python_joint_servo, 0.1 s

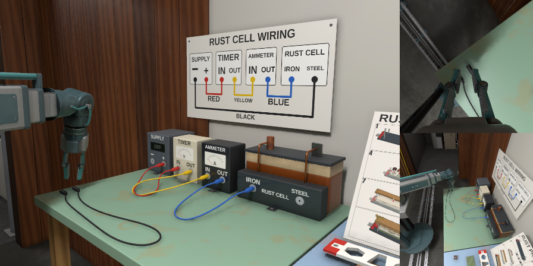R joints -22 89 29 29 14 -83 -34, 532 256 858, 1 26 -97, 83 -55 -13, 24. Torso joints 597. Camera 103 -687 1141, 71 68 -16, 69 -72 0
arm.servo_j([-0.391, 1.552, 0.029, 0.029, 0.238, -1.440, -0.598])
arm.gripper.move(0.024)
torso.move(0.597)

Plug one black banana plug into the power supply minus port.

arm.servo_j([-0.391, 1.550, 0.029, 0.029, 0.236, -1.440, -0.634])
